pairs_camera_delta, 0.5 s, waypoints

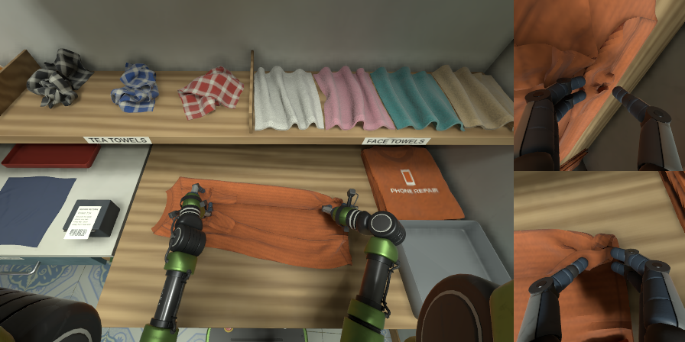R 287 132 843, 8 -5 100, 99 10 -8, 32, tips 0 -25 145, 12 24 146, -12 24 146. L -188 100 848, 8 -9 99, -30 -95 -6, 38, tips 0 28 145, 12 -28 146, -12 -27 147. Base. Head 0 54. Camera 803, 0 -58 -81

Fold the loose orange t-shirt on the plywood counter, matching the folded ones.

R: position x=-4 y=-5 z=-71 grip=+4 thumb thumb_x=+0 thumb_y=-2 thumb_z=+1 index index_x=+0 index_y=+2 index_z=+0 middle middle_x=+0 middle_y=+2 middle_z=+0 | L: position x=-4 y=-2 z=-66 grip=-1 thumb thumb_x=+0 thumb_y=+0 thumb_z=+0 index index_x=+0 index_y=+1 index_z=+0 middle middle_x=+0 middle_y=+0 middle_z=+0 | base forward=+0 left=+0 turn_left=+0.0 | head pan=+0.1 tilt=+0.0
